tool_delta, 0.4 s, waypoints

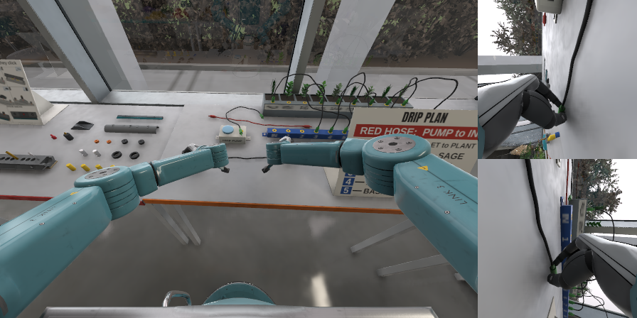R 240 541 489, 70 70 10, -7 -8 99, 9, tips 12 29 124, 15 64 126, 7 43 74. L -222 541 432, -69 71 -13, 27 8 -96, 5, tips 12 -33 124, 15 -63 126, 6 -43 74. Base. Head 0 50. Camera 553, 0 76 64, 100 0 0

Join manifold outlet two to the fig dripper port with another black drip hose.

R502500503500500500491t504507500i501491500m500500500 L501500503500500500495t503493499i502511498m500500500
